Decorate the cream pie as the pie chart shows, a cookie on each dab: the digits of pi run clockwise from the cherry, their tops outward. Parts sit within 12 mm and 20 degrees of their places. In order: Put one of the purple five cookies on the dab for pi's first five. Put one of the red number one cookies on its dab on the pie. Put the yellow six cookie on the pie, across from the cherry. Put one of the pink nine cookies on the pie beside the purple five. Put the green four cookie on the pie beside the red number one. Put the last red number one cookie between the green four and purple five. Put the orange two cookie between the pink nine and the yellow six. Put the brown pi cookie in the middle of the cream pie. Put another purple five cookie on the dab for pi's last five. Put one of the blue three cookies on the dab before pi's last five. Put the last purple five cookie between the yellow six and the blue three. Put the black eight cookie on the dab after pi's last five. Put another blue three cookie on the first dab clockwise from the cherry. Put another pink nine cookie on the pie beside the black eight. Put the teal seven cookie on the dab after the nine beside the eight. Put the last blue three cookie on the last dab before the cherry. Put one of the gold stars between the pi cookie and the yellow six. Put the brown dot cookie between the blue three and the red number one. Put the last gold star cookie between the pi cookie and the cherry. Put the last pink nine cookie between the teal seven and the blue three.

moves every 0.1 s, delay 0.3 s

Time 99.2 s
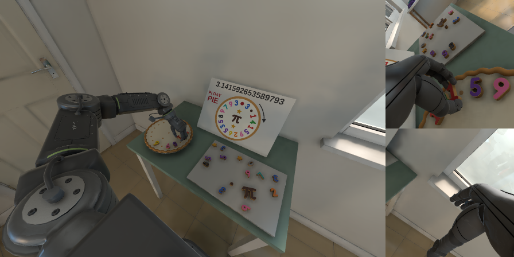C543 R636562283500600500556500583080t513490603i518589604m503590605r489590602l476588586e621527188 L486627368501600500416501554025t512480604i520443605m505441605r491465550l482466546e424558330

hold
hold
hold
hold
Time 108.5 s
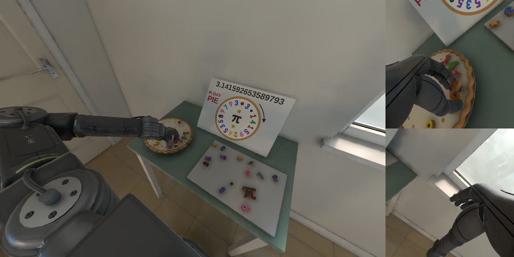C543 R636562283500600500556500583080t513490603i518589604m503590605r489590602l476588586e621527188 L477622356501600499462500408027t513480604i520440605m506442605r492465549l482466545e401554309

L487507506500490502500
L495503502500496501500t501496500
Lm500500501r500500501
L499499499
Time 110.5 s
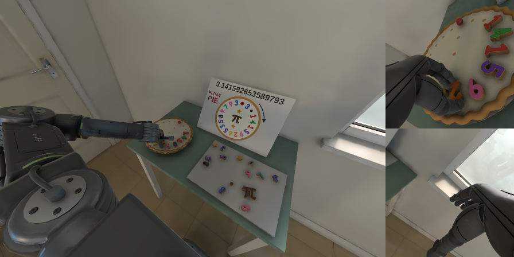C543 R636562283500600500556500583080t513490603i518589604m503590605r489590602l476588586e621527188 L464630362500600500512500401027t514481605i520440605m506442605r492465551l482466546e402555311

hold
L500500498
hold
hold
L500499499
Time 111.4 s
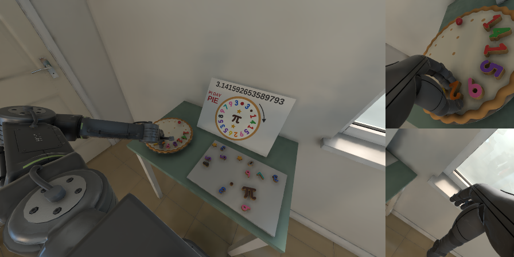C543 R636562283500600500556500583080t513490603i518589604m503590605r489590602l476588586e621527188 L464630361500600500512500401027t513480604i520440605m506442605r492465551l482466546e402555311

Lt500501500i500499500m500499500
L500498499t500502500i500498500m500498500
L500498499t500502500i500497500m500497500
L500497499t500503500i500497500m500496500
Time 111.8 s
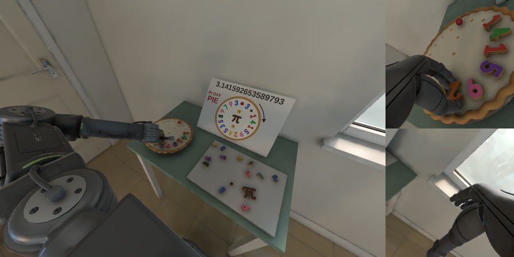C543 R636562283500600500556500583080t513490603i518589604m503590605r489590602l476588586e621527188 L464630361500600500512500401028t513481605i520439606m505442605r492465551l482466546e402555311

L499494499t500503500m500496500r500500501l500500501
L499490499t500503500r500500502l500501502
L500486500m500498500
L502483498r500500502l501501502
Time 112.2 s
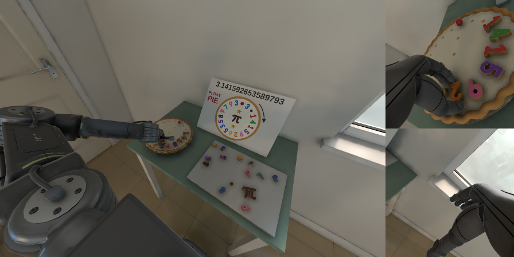C543 R636562283500600500556500583080t513490603i518589604m503590605r489590602l476588586e621527188 L464630361500600500512500401034t513484605i520436606m506438605r492465551l482466546e402555311

L513483492500501500500
L527486484500502500500r500500502l500500501
L544491474500504500500l500500501
L556495467500505500500l500500501
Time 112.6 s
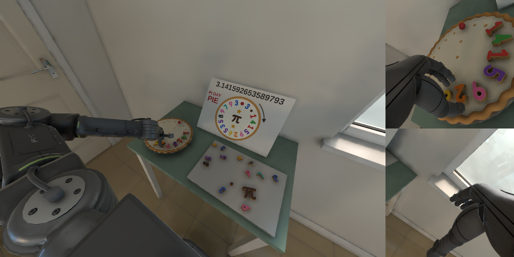C543 R636562283500600500556500583080t513490603i518589604m503590605r489590602l476588586e621527188 L465625361500600500512500401038t513486605i520435606m506435605r492465553l482467548e401554310

Re500500500 L553498468500505500500r500501501e540495539
Re500500499 L543499474500504500500e542482537
L533498480500503500500e542471532
L528498482500503500500e543469528
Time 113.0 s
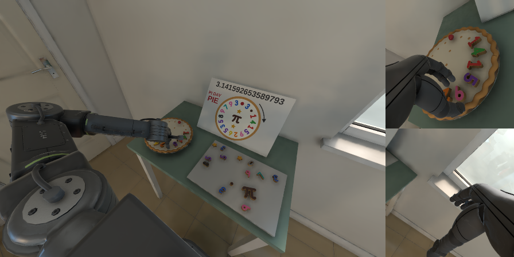C543 R636562283500600500556500583080t513490603i518589604m503590605r489590602l476588586e621527189 L477622354500600500508500400038t513486605i520435606m506435605r492465554l482467550e407555317

L534499479500503500500e555469529
L547499472500504500500e578466531
L559499465500505500500e598464528
L566499461500506500500e607468518
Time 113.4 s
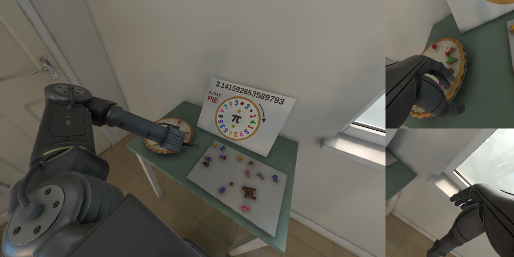C543 R636562283500600500556500583080t513490603i518589604m503590605r489590602l476588586e621527188 L491622346500600500504500400038t513486605i520435606m506435605r492466555l482467550e422548329

L569499459499507500500e606475505
L569500457499507500500e607474490
L569499457499507500500e606470474
L569499458500507499500e596476465
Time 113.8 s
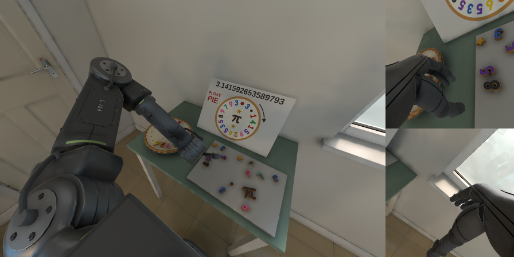C543 R636562283500600500556500583080t513490603i518589604m503590605r489590602l476588586e621527188 L509622336500600501498501400038t513486605i520435606m506435605r492466555l482467550e452537339

L569499459500507499500e579491465
L569501459500507499500e565505468
L565506460499507500500
L558515464499506499500e544536480
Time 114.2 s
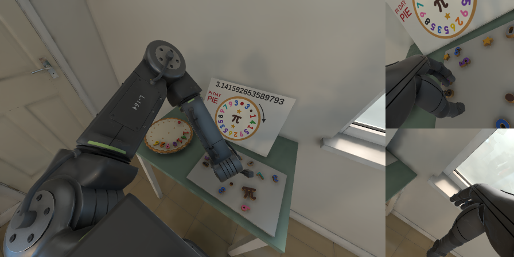C543 R636562283500600500556500583080t513490603i518589604m503590605r489590602l476588586e621527188 L533622322499600501491500400038t513486605i520435606m506435605r492466555l482467550e488527333

L546523471499505499500e530547490
L529526482500504499500e517546497
L515522491500503499500e509536499
L505514497e503519500
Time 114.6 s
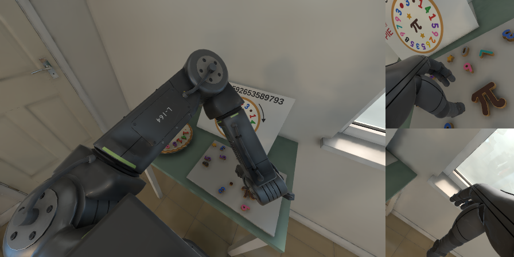C543 R636562283500600500556500583080t513490603i518589604m503590605r489590602l476588586e620527189 L556624309499600500483500401038t513486605i520435606m506435605r492466555l482467550e509532323

Le500507501
hold
hold
hold
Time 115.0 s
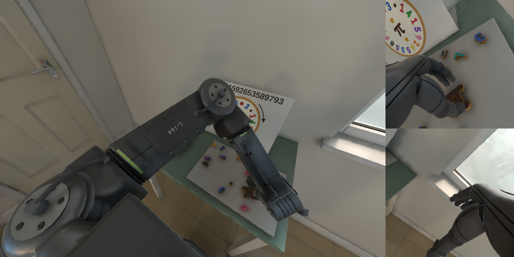C543 R635562283500600500556500583080t513490603i518589604m503590605r489590602l476588586e620527188 L564632304499600500480500402038t513486605i520435606m506435605r492466555l482467550e514544321

hold
hold
L498499500
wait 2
L498500500
